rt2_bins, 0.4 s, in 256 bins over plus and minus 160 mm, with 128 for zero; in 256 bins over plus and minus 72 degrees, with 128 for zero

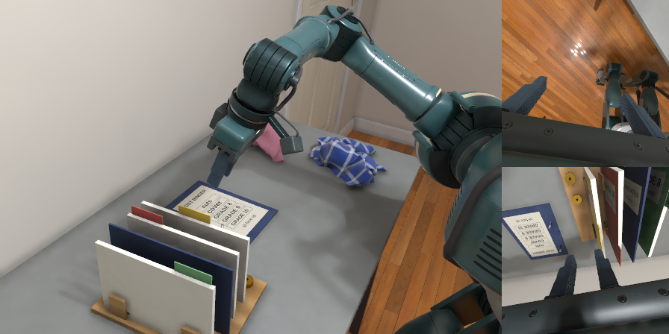R 506 -136 245, 30 -16 -94, 48 88 0, 28. L 273 390 295, 0 0 -100, 0 -100 0, 110. Base. Camera 531 490 645, -10 -85 -52, -99 8 7

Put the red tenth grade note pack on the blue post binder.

0 157 161 108 128 128 128 189 128 128 128 128 128 128 0 128 128 128
